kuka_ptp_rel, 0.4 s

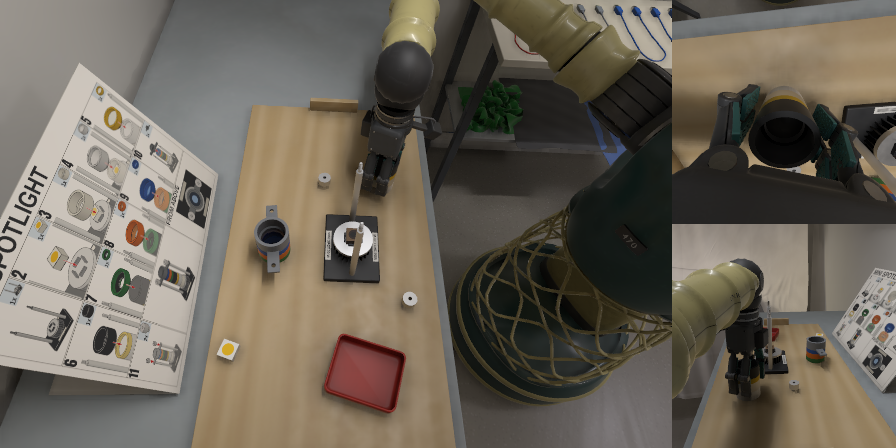R joints 124 66 68 123 -74 -91 -79, 586 -313 50, 0 1 -100, 73 68 0, 70. Torso joints 414. Camera 895 86 655, -25 -46 -85, -91 41 5

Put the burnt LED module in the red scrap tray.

PTP_REL {A1 4.29, A2 -1.63, A3 3.70, A4 -3.65, A5 5.79, A6 -5.82, A7 -1.51}
SET_torso({t1 1.0})
